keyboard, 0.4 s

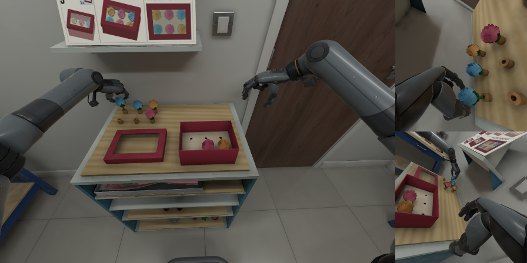R 225 322 496, -15 99 8, -85 -17 50, 66, tips 17 5 123, 27 88 125, 6 88 125, -13 40 66. L -393 413 650, -26 86 44, -78 8 -62, 24, tips 16 -18 124, 26 -74 125, 6 -44 71, -13 -40 63. Base. Head -2 45. Camera 522, 0 71 71, 100 0 0

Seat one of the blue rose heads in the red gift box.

R> x1 L> d5 r42 s76 x15 middle 0 0 -3 ring 0 -1 -3
